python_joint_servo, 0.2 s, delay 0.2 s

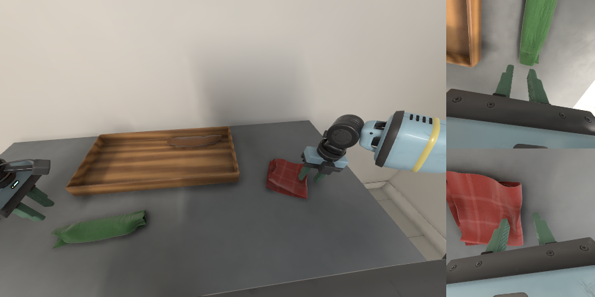R joints 109 63 -104 103 89 -71 54, 473 -348 29, 2 9 -100, -25 -96 -9, 42. L joints 98 78 -77 115 88 -91 -54, 408 411 112, 0 0 -100, -100 1 0, 26. Torso joints 452. Base. Head -7 45. Camera 167 -10 510, 71 -9 -70, -12 -99 0
right.servo_j([1.909, 1.103, -1.815, 1.802, 1.549, -1.239, 0.951])
right.gripper.move(0.042)
left.servo_j([1.708, 1.362, -1.343, 2.010, 1.533, -1.596, -0.942])
left.gripper.move(0.026)
torso.move(0.452)
base.move(0.000, 0.000, 0.000)
head.move(-0.120, 0.779)

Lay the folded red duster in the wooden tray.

right.servo_j([1.914, 1.126, -1.796, 1.874, 1.521, -1.258, 1.247])
base.move(0.000, 0.000, 0.001)
head.move(-0.118, 0.779)
